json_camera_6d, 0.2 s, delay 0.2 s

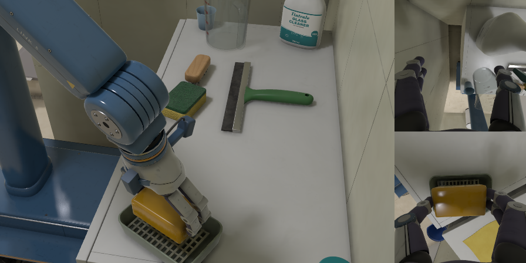R -44 110 690, 14 61 78, 79 41 -46, 93, tips 0 -57 145, 12 53 147, -12 53 147. L 228 -435 1156, 0 75 66, -18 65 -74, 126, tips 0 75 145, 12 -74 147, -12 -74 147. Camera 615, 0 -75 -66
{"right": {"position": [-0.044, 0.110, 0.690], "rotation": [0.598, -0.682, 0.420, 0.789, 0.410, -0.457], "gripper": 0.093, "thumb": [0.000, -0.057, 0.145], "index": [0.012, 0.053, 0.147], "middle": [-0.012, 0.053, 0.147]}, "left": {"position": [0.228, -0.435, 1.156], "rotation": [0.984, 0.118, -0.131, -0.176, 0.649, -0.741], "gripper": 0.126, "thumb": [0.000, 0.075, 0.145], "index": [0.012, -0.074, 0.147], "middle": [-0.012, -0.074, 0.147]}}

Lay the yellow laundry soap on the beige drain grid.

{"right": {"position": [-0.044, 0.129, 0.709], "rotation": [0.599, -0.681, 0.421, 0.789, 0.411, -0.458], "gripper": 0.078, "thumb": [0.000, -0.042, 0.146], "index": [0.012, 0.042, 0.147], "middle": [-0.012, 0.042, 0.147]}, "left": {"position": [0.229, -0.435, 1.156], "rotation": [0.984, 0.117, -0.132, -0.176, 0.648, -0.741], "gripper": 0.126, "thumb": [0.000, 0.075, 0.145], "index": [0.012, -0.074, 0.147], "middle": [-0.012, -0.074, 0.147]}}
